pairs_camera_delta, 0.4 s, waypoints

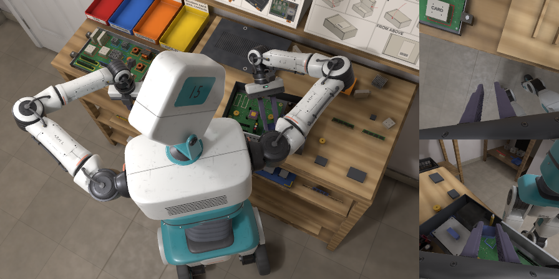R 224 -50 1530, 21 93 31, -98 22 0, 29. L -266 -104 1583, 10 44 89, 99 2 -12, 26. Base. Camera 1448, -10 -44 -89

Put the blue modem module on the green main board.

R: position x=-4 y=+2 z=+3 rotation rx=-1.8 ry=-7.8 rz=-15.8 grip=-29 | L: position x=+0 y=+0 z=+0
